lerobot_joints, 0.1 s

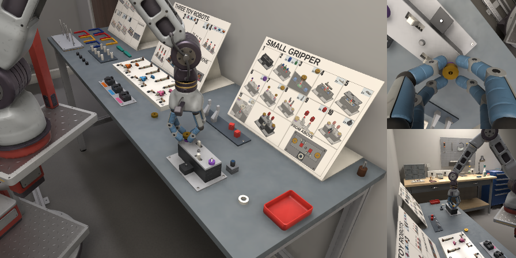R joints -27 29 118 0 34 -165, 696 215 81, 0 -1 -100, -98 -21 0, 12, tips 19 -14 146, 18 14 146, -18 14 146, -18 -14 146. Torso joints 439. Camera 1030 -471 619, -34 75 -56, 91 41 0
{"j1.pos": -26.8, "j2.pos": 28.5, "j3.pos": 117.8, "j4.pos": -0.4, "j5.pos": 34.0, "j6.pos": -165.0, "grip.pos": 9, "thumb_x.pos": 18.6, "thumb_y.pos": -13.7, "thumb_z.pos": 146.4, "index_x.pos": 18.4, "index_y.pos": 14.2, "index_z.pos": 146.4, "middle_x.pos": -18.4, "middle_y.pos": 14.2, "middle_z.pos": 146.4, "ring_x.pos": -18.4, "ring_y.pos": -14.3, "ring_z.pos": 146.5, "t1.pos": 439.3}

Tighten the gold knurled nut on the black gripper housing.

{"j1.pos": -26.8, "j2.pos": 28.5, "j3.pos": 117.8, "j4.pos": -0.5, "j5.pos": 34.0, "j6.pos": -164.9, "grip.pos": 5, "thumb_x.pos": 18.6, "thumb_y.pos": -10.2, "thumb_z.pos": 146.4, "index_x.pos": 18.4, "index_y.pos": 10.2, "index_z.pos": 146.4, "middle_x.pos": -18.4, "middle_y.pos": 10.7, "middle_z.pos": 146.4, "ring_x.pos": -18.4, "ring_y.pos": -10.3, "ring_z.pos": 146.5, "t1.pos": 439.3}
